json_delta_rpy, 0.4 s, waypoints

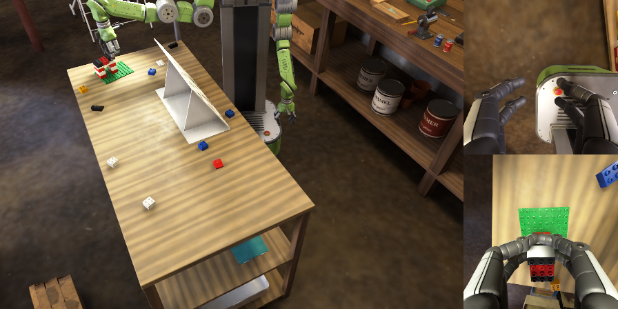R 193 -687 897, -1 0 -100, 79 62 -1, 0, tips 18 -9 140, 18 2 138, -18 28 147, -18 -29 146. L 249 206 442, 0 0 -100, 0 -100 0, 49, tips 18 33 146, 18 -33 146, -18 -33 146, -18 33 146. Base. Camera 1822 -158 1865, -68 2 -73, 5 100 -2

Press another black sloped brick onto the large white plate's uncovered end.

{"right": {"position": {"x": 3.4, "y": -3.3, "z": -3.9}, "grip": 0.17, "thumb": {"thumb_x": 0.0, "thumb_y": -8.9, "thumb_z": 3.9}, "index": {"index_x": 0.0, "index_y": 11.0, "index_z": 5.4}, "middle": {"middle_x": 0.0, "middle_y": -15.6, "middle_z": -3.9}, "ring": {"ring_x": 0.0, "ring_y": 15.5, "ring_z": -3.7}}, "left": {"position": {"x": 0.0, "y": 0.1, "z": -0.1}, "rotation": {"roll": -0.1, "pitch": 0.0, "yaw": 0.0}, "thumb": {"thumb_x": 0.0, "thumb_y": 0.2, "thumb_z": 0.0}, "index": {"index_x": 0.0, "index_y": -0.6, "index_z": -0.2}, "middle": {"middle_x": 0.0, "middle_y": -0.7, "middle_z": -0.2}, "ring": {"ring_x": 0.0, "ring_y": 0.7, "ring_z": -0.2}}, "base": {"forward": -0.1, "left": -0.1, "turn_left": 0.0}}
